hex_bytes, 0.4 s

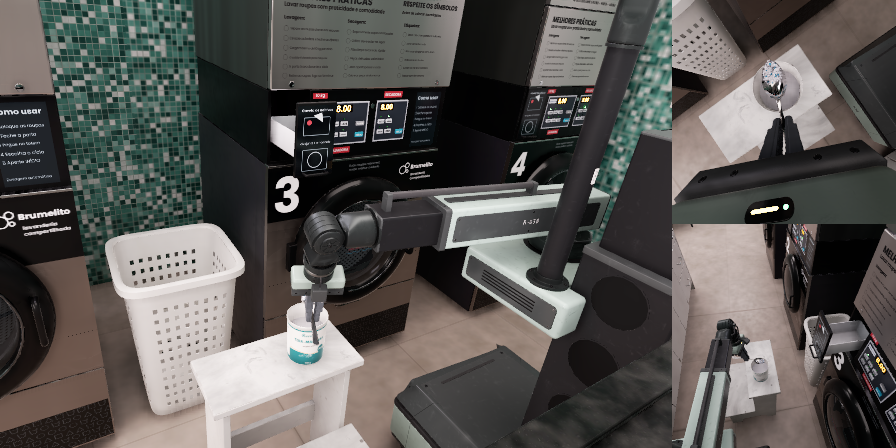R -1 651 866, -4 96 26, 99 0 16, 7. Camera 1331, 4 43 90, 100 -8 0

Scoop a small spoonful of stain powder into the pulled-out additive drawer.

85B7FF6B9800800800FF0
